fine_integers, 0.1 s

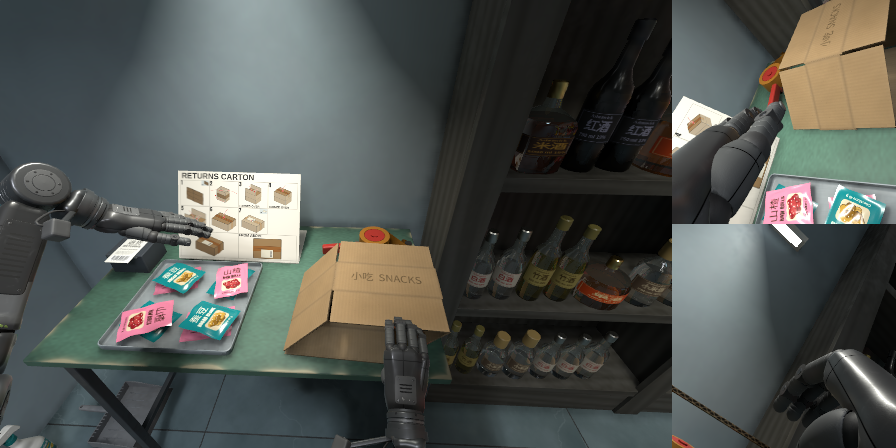R 436 -123 920, 93 -11 -34, 34 -4 94, 33, tips 15 24 124, 21 71 125, 4 72 125, -12 73 122, -28 75 109. L 548 344 1038, 3 -4 -100, -55 83 -5, 30, tips 56 -104 74, 27 -144 96, 4 -153 102, -18 -145 97, -40 -122 85. Base. Head -2 34. Camera 88 -1 1440, 82 -3 -57, -3 -100 0
43619,-12324,92010,15276,13590,9484,3285,1546,2379,12404,2091,7130,12503,436,7197,12521,-1205,7253,12190,-2780,7486,10927,54815,34387,103848,-8942,29926,-779,2963,5565,-10373,7417,2685,-14372,9646,440,-15301,10176,-1763,-14502,9738,-3980,-12250,8542,0,0,0,-310,5899

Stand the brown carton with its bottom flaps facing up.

45853,-12590,91239,15308,13566,9449,3144,1546,2179,12404,2091,7230,12503,336,7197,12521,-1207,7228,12193,-2773,7460,10927,54846,34401,103822,-8944,29926,-780,2999,5565,-10373,7416,2689,-14369,9666,439,-15303,10171,-1777,-14437,9707,-3986,-12264,8501,-5,-12,0,-322,5902
